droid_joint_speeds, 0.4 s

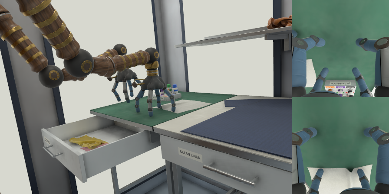R joints -36 35 33 66 -18 -98 -29, 729 -31 819, -3 0 -100, 82 57 -2, 173, tips 0 -95 179, 95 0 179, 0 97 179, -96 0 179. L joints -16 24 16 86 -7 -103 -46, 731 196 869, 11 0 -99, -70 71 -8, 119, tips 0 69 179, 69 0 179, 0 -69 179, -69 0 179. Torso joints 470. Base. Camera 1 -883 1083, 61 77 -17, 77 -63 -11

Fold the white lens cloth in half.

[-0.02, -0.02, 0.00, 0.04, 0.01, -0.02, 0.01, 0.13, 0.000, 0.000, 0.000, 0.000, 0.000, 0.000, 0.000, 0.000, 0.000, 0.001, 0.003, -0.001, 0.00, 0.00, 0.00, 0.00, 0.00, 0.00, 0.00, 0.39, 0.000, 0.000, 0.000, 0.000, 0.000, 0.000, 0.000, 0.000, 0.000, 0.000, 0.000, 0.000, 0.000, 0.000, 0.000, 0.000]
